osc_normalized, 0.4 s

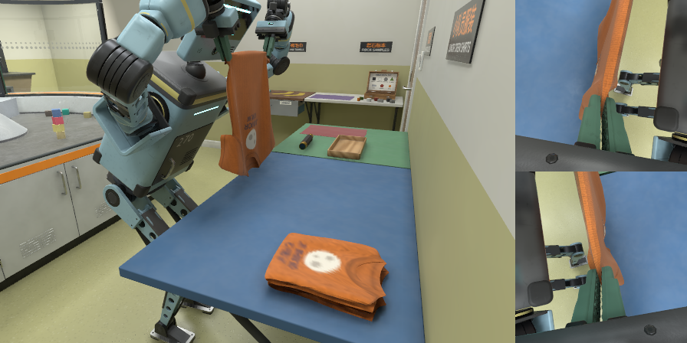R 337 -153 423, 1 53 -85, 100 -2 0, 4. L 346 158 424, -1 -53 -85, -100 0 1, 4. Base. Camera 762 -1008 439, -34 87 -35, 93 36 0

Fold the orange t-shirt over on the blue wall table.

[0.025, -0.002, -0.013, -0.014, 0.002, 0.000, 0.89, 0.025, 0.002, -0.011, 0.014, -0.002, 0.000, 0.89, 0.000, 0.000, 0.000]
